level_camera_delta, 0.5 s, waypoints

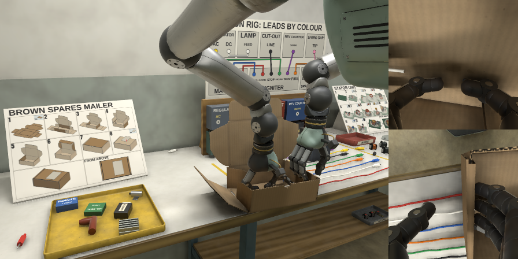R 365 347 800, -1 100 0, -95 -1 -31, 49, tips 0 -33 145, 23 34 148, 0 34 147, -23 33 147. L 214 411 801, 6 98 17, -95 10 -30, 19, tips 0 18 128, 23 -101 131, 0 -19 130, -23 -103 129. Base. Camera 416, 0 25 97, 100 1 0

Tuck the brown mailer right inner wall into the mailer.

R503502500500499499483t500500500i500494498m500493498r500491499 L498506499500500500508t500507504i500498499m500499500r500500500 B500500501
